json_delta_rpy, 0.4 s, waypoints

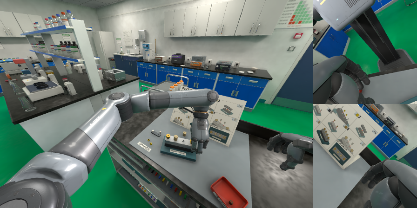R 515 -281 224, 0 0 -100, 100 0 0, 57, tips 17 10 124, 27 83 125, 6 84 125, -16 84 121. L 497 1 159, 3 -2 -100, 96 27 2, 28, tips 16 -25 124, 26 -69 125, 6 -69 125, -13 -40 66. Base. Camera 133 36 583, 78 34 -52, 40 -92 0

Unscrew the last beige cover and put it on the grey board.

{"right": {"position": {"x": 0.2, "y": -0.9, "z": 0.9}, "thumb": {"thumb_x": 0.1, "thumb_y": -0.3, "thumb_z": 0.0}, "index": {"index_x": 0.1, "index_y": 0.2, "index_z": 0.0}, "middle": {"middle_x": 0.0, "middle_y": -0.4, "middle_z": 0.1}, "ring": {"ring_x": 0.0, "ring_y": 0.3, "ring_z": 0.0}}, "left": {"position": {"x": 52.1, "y": 84.8, "z": -5.9}, "rotation": {"roll": 2.0, "pitch": -3.1, "yaw": -35.7}, "thumb": {"thumb_x": 0.0, "thumb_y": 0.3, "thumb_z": 0.1}, "index": {"index_x": -0.5, "index_y": -0.1, "index_z": 0.0}, "middle": {"middle_x": 0.0, "middle_y": -0.1, "middle_z": 0.0}, "ring": {"ring_x": -0.3, "ring_y": 0.1, "ring_z": -0.3}}}
